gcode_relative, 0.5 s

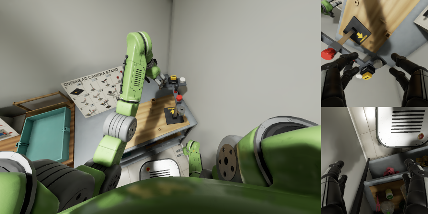R 216 -249 648, 0 0 -100, 0 100 0, 126, tips 18 -74 147, 18 74 147, -18 74 147, -18 -74 147. L 547 -40 1205, 19 -23 -96, 70 71 -3, 69, tips 19 43 147, 18 -43 147, -18 -43 146, -18 43 146. Base. Head -7 59. Camera 100 -9 1661, 51 -7 -85, -13 -99 0

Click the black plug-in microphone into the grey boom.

T2 G91 G1 X-1.3 Y29.3 Z-1.8 A0.0 B0.0 C0.0 S69.9
